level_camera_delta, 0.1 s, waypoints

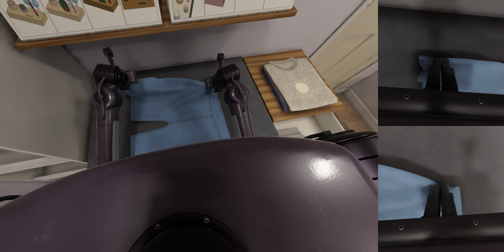R 118 546 455, -10 85 51, 98 0 20, 3. L -282 495 442, -12 78 61, 98 0 19, 2. Base. Camera 775, 0 92 39, 100 0 0

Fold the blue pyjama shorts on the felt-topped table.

R502492493506500501497 L503484483506500501498 B501501500
